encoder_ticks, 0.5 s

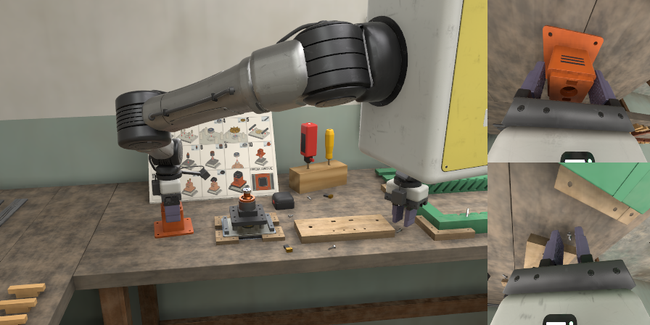R joints 67 42 -116 118 52 -65 156, 340 -177 35, 0 1 -100, -92 -38 0, 23. L joints 67 47 -95 66 84 -63 -75, 575 410 55, 0 0 -100, -99 10 0, 73. Torso joints 485. Base. Camera -525 550 564, 90 -29 -32, -31 -95 -2
2808,2525,733,3388,2642,1314,3826,23,2805,2578,962,2794,3002,1330,1197,73,485,0,0,2048

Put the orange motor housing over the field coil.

2808,2525,733,3388,2642,1314,3826,23,2801,2576,963,2788,3002,1333,1195,33,485,0,0,2048
